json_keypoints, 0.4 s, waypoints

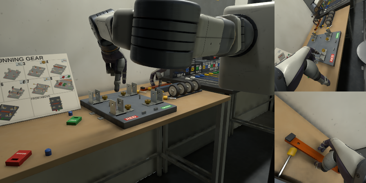R 703 -280 839, 0 -1 -100, 99 -15 0, 44, tips 14 18 124, 24 76 125, 6 76 125, -10 40 66, -22 39 60. L 370 345 1002, 0 0 -100, -58 82 0, 72, tips 15 12 123, 15 -105 123, 6 -44 74, -10 -41 66, -21 -39 60. Base. Camera -167 830 1164, 66 -70 -25, -73 -68 -2
{"right": {"points": [702.7, -279.4, 958.7, 671.6, -275.5, 838.6, 734.5, -284.8, 838.8], "thumb": [14.5, 17.6, 124.0], "index": [23.9, 76.3, 125.3], "middle": [6.2, 76.1, 125.3], "ring": [-10.0, 40.2, 65.9], "little": [-21.6, 39.2, 59.9]}, "left": {"points": [370.4, 345.1, 1121.8, 343.5, 382.8, 1002.0, 396.6, 308.0, 1001.7], "thumb": [14.8, 12.4, 122.9], "index": [15.4, -105.3, 123.5], "middle": [5.7, -43.5, 74.5], "ring": [-10.0, -40.7, 65.6], "little": [-21.2, -39.0, 59.7]}, "base": [0.0, 0.0, 0.000]}

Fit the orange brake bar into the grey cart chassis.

{"right": {"points": [702.5, -279.4, 955.4, 671.7, -275.5, 835.3, 734.1, -284.8, 835.5], "thumb": [15.0, 19.0, 124.0], "index": [23.8, 75.3, 125.3], "middle": [6.2, 75.2, 125.2], "ring": [-10.1, 40.2, 65.8], "little": [-21.0, 39.2, 59.1]}, "left": {"points": [370.3, 345.2, 1121.8, 343.5, 382.8, 1002.0, 396.5, 308.1, 1001.7], "thumb": [14.7, 12.6, 123.3], "index": [16.0, -105.4, 123.8], "middle": [5.7, -43.5, 74.3], "ring": [-10.1, -40.8, 65.5], "little": [-20.9, -39.0, 59.7]}}
